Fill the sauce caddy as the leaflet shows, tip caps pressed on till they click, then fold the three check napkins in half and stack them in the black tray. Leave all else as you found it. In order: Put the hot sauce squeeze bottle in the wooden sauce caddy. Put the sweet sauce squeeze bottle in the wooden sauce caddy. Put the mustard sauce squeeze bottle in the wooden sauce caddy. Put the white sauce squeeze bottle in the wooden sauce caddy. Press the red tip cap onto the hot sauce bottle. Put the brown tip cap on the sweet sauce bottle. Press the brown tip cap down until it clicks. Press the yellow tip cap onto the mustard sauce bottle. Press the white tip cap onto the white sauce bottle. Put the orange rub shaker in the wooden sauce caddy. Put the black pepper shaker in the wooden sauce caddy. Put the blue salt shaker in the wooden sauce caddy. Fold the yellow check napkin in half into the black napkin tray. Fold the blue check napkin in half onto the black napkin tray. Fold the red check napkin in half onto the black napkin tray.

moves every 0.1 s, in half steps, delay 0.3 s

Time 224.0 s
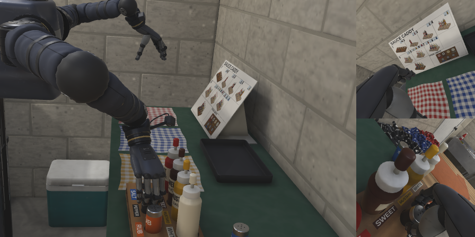C520 R498632473500600500549500413034t515520625i521569626m504570625r488564622l472565609e464546429 L484577655500600500411500455096t515512623i521394624m504394625r487393622l472396602e396545689

Rr500509500l501510500
hold
R500498500
R500486500
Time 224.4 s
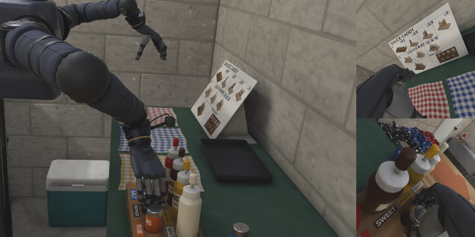C520 R498632473500600500549500413048t515514625i521578626m504578625r487576622l472578610e464546429 L484577655500600500411500455096t515512623i521394624m504394625r487393622l472396602e396545689

R500472500t500501500
R499456502
R497442500t500497500i500504500m500504500r500505500l500504500e483476489
R500424497e477470487
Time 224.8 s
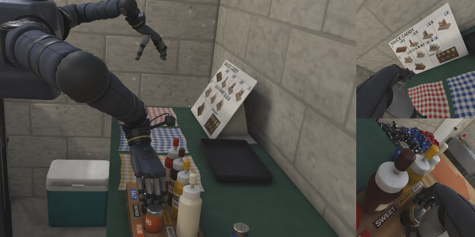C520 R498631473500600500549500413051t515513624i521579626m504579625r487579622l473582610e463546428 L484577655500600500411500455096t515512623i521394624m504394625r487393622l472396602e396545689

R502412497e472468483
R508408496
R512410494
R516412492
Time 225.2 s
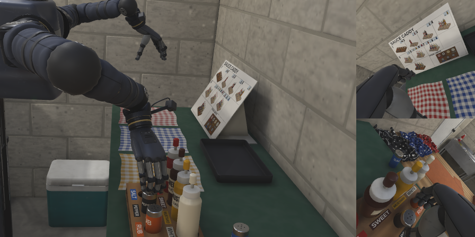C520 R498619473500600500549500413055t514512624i521582626m504582625r487583622l473586610e459541426 L484577655500600500411500455096t515512623i521394624m504394625r487393622l472396602e396545689

R520416490
R532432485500502500500
R547452476
R564474467500502500500
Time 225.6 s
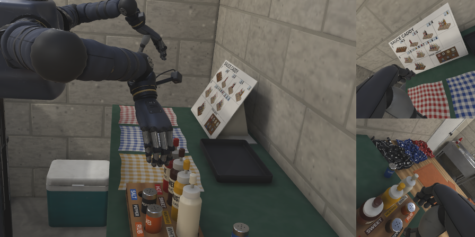C520 R500599472500600500549500413057t514511624i521583626m504583625r487584622l473586610e454535423 L484577655500600500411500455096t515512623i521394624m504394625r487393622l472396602e396545689

R577488461500504500500e511488509
R582498458
R583500456498504499500
R582502458498504499500
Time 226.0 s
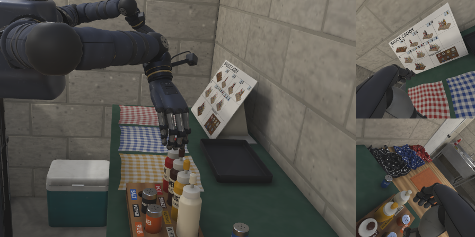C520 R510588467500600500548500412057t514511624i521583626m504583625r487584622l473586610e453533423 L484577655500600500411500455096t515512623i521394624m504394625r487393622l472396602e396545689

R582502458500504497500
R579506458500504497500
R574514461500504497500
R560534469
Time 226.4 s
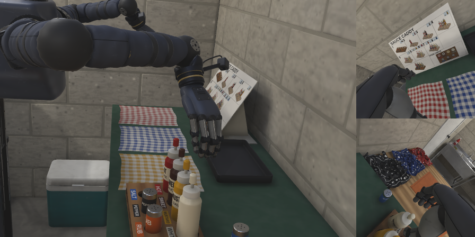C520 R528587458499600500545501411057t514511624i521583626m504583625r487584622l473586610e457531426 L484577655500600500411500455096t515512623i521394624m504394625r487393622l472396602e396545689

R546554478498502499500
R531574484
R521586489e522522515
R517590491e523526516
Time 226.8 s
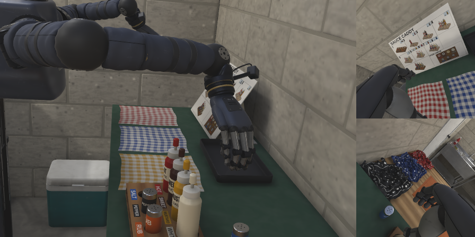C520 R543591450500600500543501410057t514511624i521583626m504583625r487584622l473586610e464532430 L484577655500600500411500455096t515512623i521394624m504394625r487393622l472396602e396545689

R515584491e519524515
R511570493e517524514
R509556495
R507538498
